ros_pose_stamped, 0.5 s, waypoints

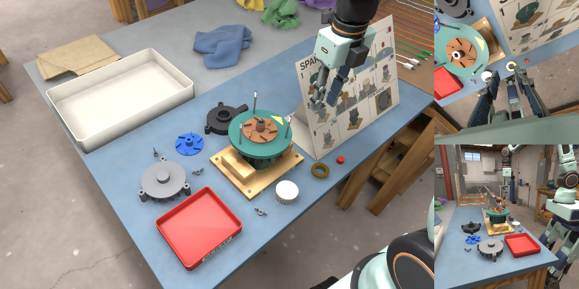R 413 -186 243, 1 -1 -100, -5 -100 1, 37. Base. Camera 65 292 724, 57 -30 -76, -50 -87 -3
pose: {position: {x: 0.4133, y: -0.1864, z: 0.2425}, orientation: {x: 1.000, y: -0.025, z: 0.005, w: 0.004}}
gripper: {position: 0.0371}
base: {forward: 0.0000, left: 0.0000, turn_left: 0.000}

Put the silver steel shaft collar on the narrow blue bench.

pose: {position: {x: 0.4759, y: -0.0870, z: 0.2400}, orientation: {x: 0.997, y: -0.082, z: 0.006, w: -0.001}}
